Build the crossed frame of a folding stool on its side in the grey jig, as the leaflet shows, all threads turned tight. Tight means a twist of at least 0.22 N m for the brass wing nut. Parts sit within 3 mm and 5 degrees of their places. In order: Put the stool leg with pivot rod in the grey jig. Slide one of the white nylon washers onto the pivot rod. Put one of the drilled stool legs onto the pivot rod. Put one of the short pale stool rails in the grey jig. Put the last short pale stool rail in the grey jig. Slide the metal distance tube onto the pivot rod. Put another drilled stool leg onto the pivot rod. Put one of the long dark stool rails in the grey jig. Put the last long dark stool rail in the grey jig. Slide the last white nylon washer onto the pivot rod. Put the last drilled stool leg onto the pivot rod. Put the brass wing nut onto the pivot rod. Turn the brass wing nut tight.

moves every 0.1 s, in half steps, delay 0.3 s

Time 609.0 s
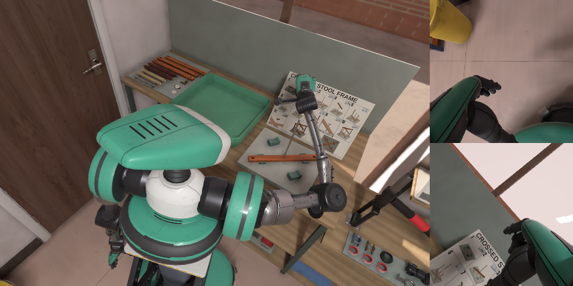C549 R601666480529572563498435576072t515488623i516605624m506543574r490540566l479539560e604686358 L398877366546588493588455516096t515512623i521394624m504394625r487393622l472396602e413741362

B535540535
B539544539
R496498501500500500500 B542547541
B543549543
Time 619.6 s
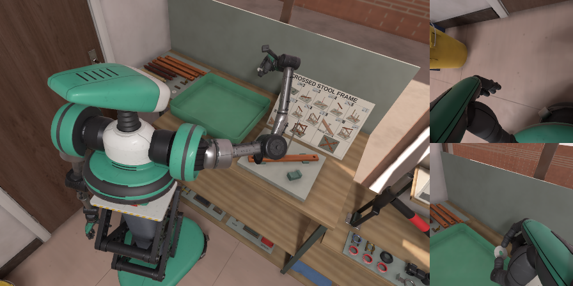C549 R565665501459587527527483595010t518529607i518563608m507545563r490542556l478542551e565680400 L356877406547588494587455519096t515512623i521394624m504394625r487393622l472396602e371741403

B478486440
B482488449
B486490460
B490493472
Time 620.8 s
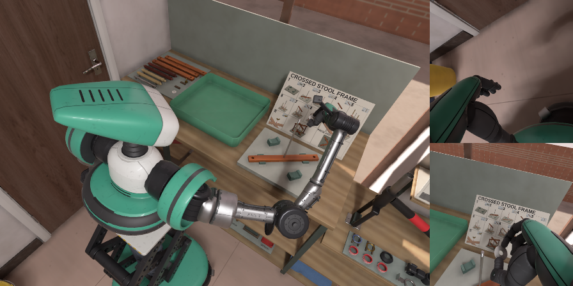C549 R602665429471587539558483580010t518529607i518563608m507545563r490542556l478542551e567680335 L373878411542588478588455488096t515512623i521394624m504394625r487393622l472396602e386741403

R497500514488502480500
R496502516487502474500
R494508515490504472500
R494516515496504470500
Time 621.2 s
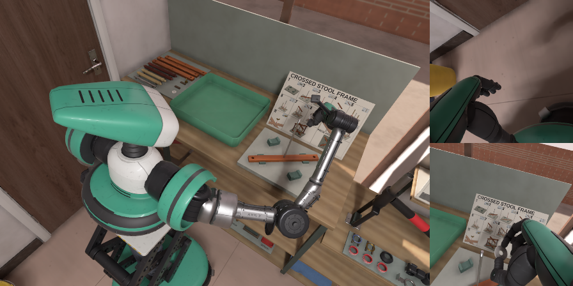C549 R602665429474589538558483580010t518529607i518563608m507545563r490542556l478542551e567679335 L373877411542588479588455488096t515512623i521394624m504394625r487393622l472396602e386741403

R494528511504504475500
R493534508512502482500
R496530503514500487500
R496522503511500492500
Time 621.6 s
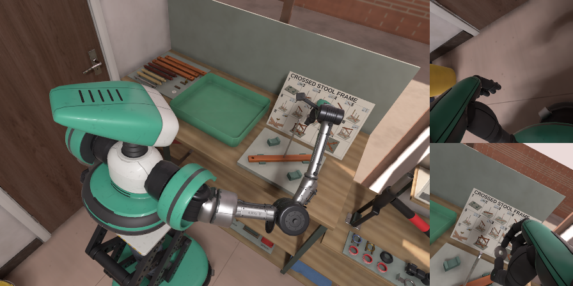C549 R601666432492595531556478580010t518529607i518563608m507545563r490542556l478542551e567679336 L373877411542588478588455488096t515512623i521394624m504394625r487393622l472396602e386741403

R497512501506500497500
hold
hold
hold
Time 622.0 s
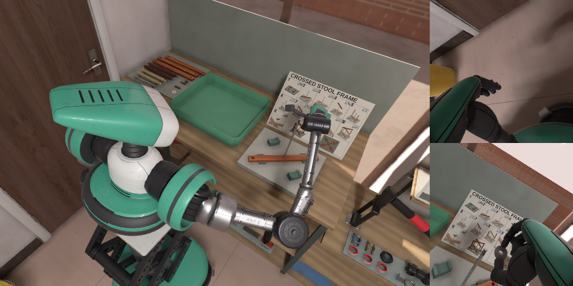C549 R601673434505592539553464577010t518529607i518563608m507545563r490542556l478542551e565681327 L373877411542588479588455488096t515512623i521394624m504394625r487393622l472396602e386741403

hold
hold
R501500498t499506496r500501499
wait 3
R497500501
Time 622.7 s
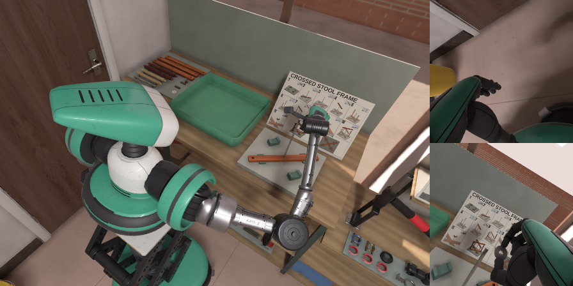C549 R600673434505592540553463577010t518529607i518563608m507545563r490542556l478542551e565681326 L373877411542588479588455488096t515512623i521394624m504394625r487393622l472396602e386741403

R495500504504500502500
R493500505505500503500
R492502507504500505500
R492502507504500505500
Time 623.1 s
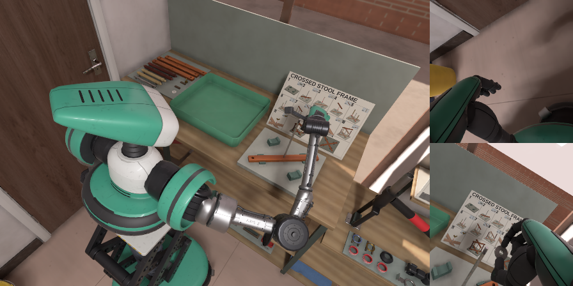C549 R600674434505592540553463577010t517529607i518564608m507545563r490543556l478542551e565681326 L373877411542588479588455488096t515512623i521394624m504394625r487393622l472396602e386741403

R492502507504500505500
R492500507504500505500
R492502507504500505500
R492502507504500505500
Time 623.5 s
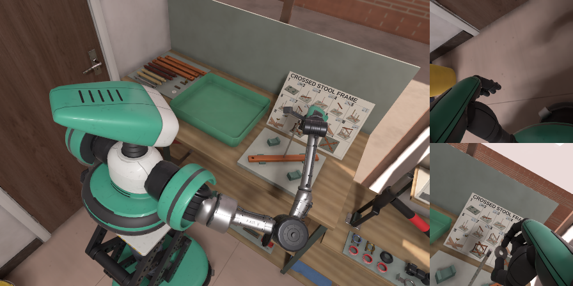C549 R599674435503590543554463576010t517529607i518564608m507545563r490543556l478542551e565682325 L373877411542588479588455488096t515512623i521394624m504394625r487393622l472396602e386741403

R492502507504500505500
R492500507505500503500
R494502506505500503500
R499506506
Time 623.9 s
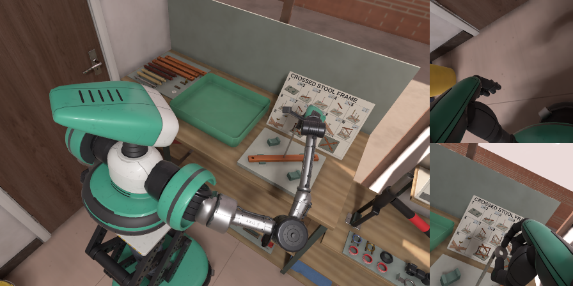C549 R597674437499589546555462574010t517529607i518564608m507545563r490543556l478542551e565683325 L373877411542588479588455488096t515512623i521394624m504394625r487393622l472396602e386741403

R503508506
R503508506
R502506505
R503506504
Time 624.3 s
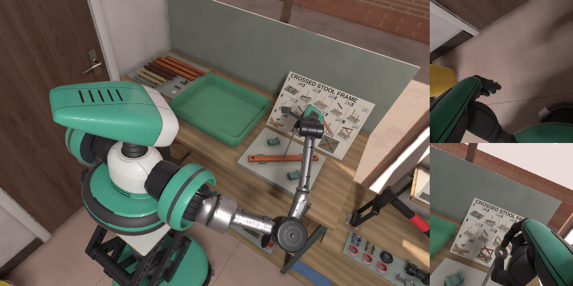C549 R596675438498587549556461573010t517529607i518564608m507545563r490543556l478542551e564683325 L373877411542588479588455488096t515512623i521394624m504394625r487393622l472396602e386741403

hold
R506506501496500503500
R506506501493500505500
R506506501493500505500
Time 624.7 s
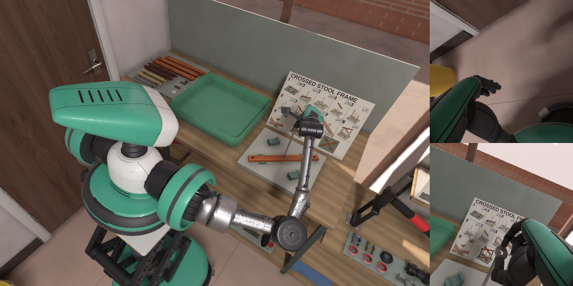C549 R596676439498587549556461573010t517529606i517564608m507545563r490543556l478542551e565684326 L373877411542588479588455488096t515512623i521394624m504394625r487393622l472396602e386741403

R504502502500500500500
R504502500
hold
hold
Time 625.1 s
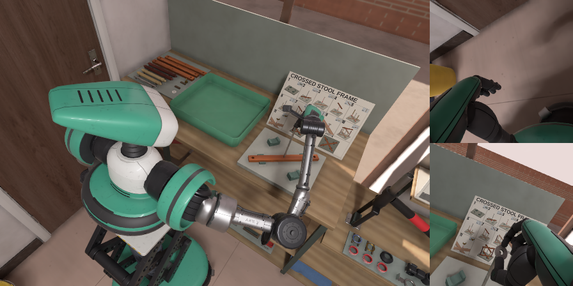C549 R596676439495589546557464574010t518529606i517564608m507545563r490543556l478542551e565684328 L373878411542588479588455488096t515512623i521394624m504394625r487393622l472396602e386741403

hold
hold
R506494497496500500500
R511488492494500499500
R513490484492500493500t500505498i502492496
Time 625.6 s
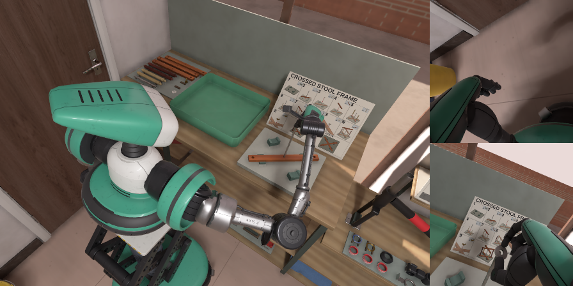C549 R596676439496588547556463574010t518529606i517564608m507545563r490543556l478542551e565684327 L373877411542588479588455488096t515512623i521394624m504394625r487393622l472396602e386741403

R514494478491500488500
R515496476491500488500t500502499i501494497
R512496482491500491500m500500501r500500501
R508498489l501499501
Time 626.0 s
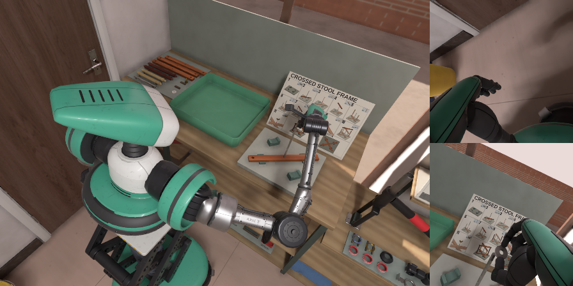C549 R599674437499590543555465576010t517529606i518564609m507545563r490543556l478542551e565683328 L373877411542588478588455488096t515512623i521394624m504394625r487393622l472396602e386741403

Rm500500502
Rt500501498i501496498r500500502l501499501
Rm500500502r500499502l500500502
hold
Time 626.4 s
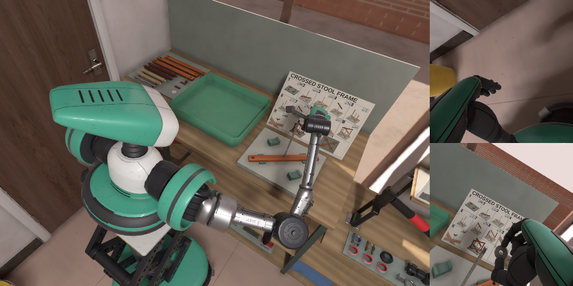C549 R601674434504592539553465577010t517529607i518564608m507545563r490543556l478542551e565682327 L373877411542588479588455488096t515512623i521394624m504394625r487393622l472396602e386741403

Rt500502499m500499502l500500501
R497500501
hold
R499500502
